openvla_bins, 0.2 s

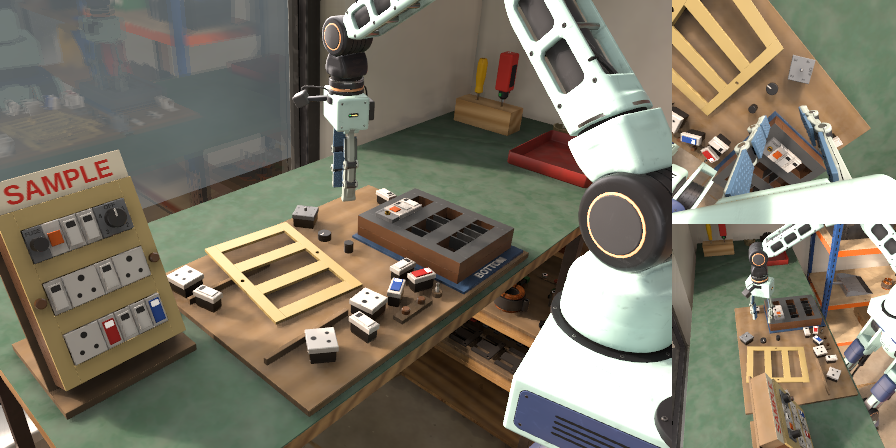R 15 -79 1150, -2 88 48, -27 -46 84, 54. Base. Camera 611, 2 -87 -49

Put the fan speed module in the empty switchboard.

94 124 141 128 173 153 100 128 128 128
